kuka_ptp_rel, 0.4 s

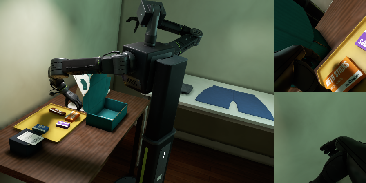R joints 40 107 -19 127 59 -38 56, 490 -371 560, 64 0 -77, 77 0 64, 81, tips 13 -10 103, 18 89 104, 3 90 105, -11 90 102, -24 88 86. L joints 77 37 -115 73 130 -71 -143, 445 179 84, 7 -22 -97, 93 37 -2, 73, tips 13 3 104, 18 -82 105, 3 -82 105, -11 -83 102, -22 -79 90. Torso joints 819. Base. Camera -734 1162 913, 53 -75 -40, -77 -62 13

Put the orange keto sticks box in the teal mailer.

R: PTP_REL {A1 -0.11, A2 -0.09, A3 0.07, A4 -0.11, A5 0.02, A6 0.00, A7 -0.09}
L: PTP_REL {A1 -0.07, A2 -0.08, A3 0.05, A4 -0.17, A5 0.00, A6 -0.07, A7 -0.04}
L: GRIP(72.6)
